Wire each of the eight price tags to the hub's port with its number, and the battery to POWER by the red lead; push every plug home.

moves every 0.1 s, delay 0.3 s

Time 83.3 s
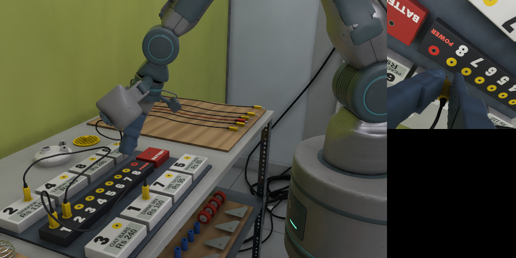C521 R463590436466594502494500400010e549459435

R501506500
R501506500
R501504500
hold
hold
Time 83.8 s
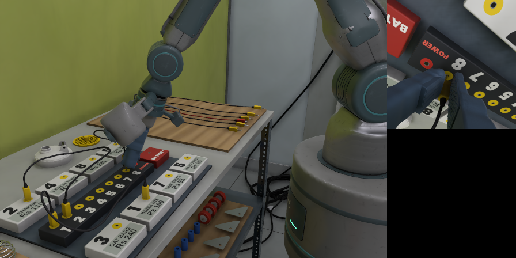C521 R464595436465594502494500400010e545460434

hold
R501503500
R501505500
R501503500
R501500500500500500510
R501500500500500500507
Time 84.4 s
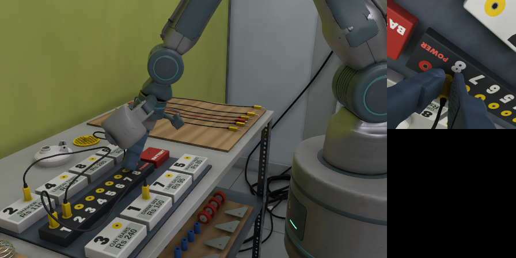C521 R464596436465594502494500400010e545461434

hold
hold
R502496500
R507488500
R512478499
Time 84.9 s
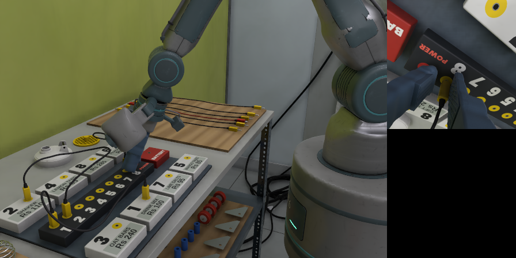C521 R464597436465593502494500400018e544461434

R516467498
R517459498
R517457499501499499500
R516460501502497497500
R511469508505493494500
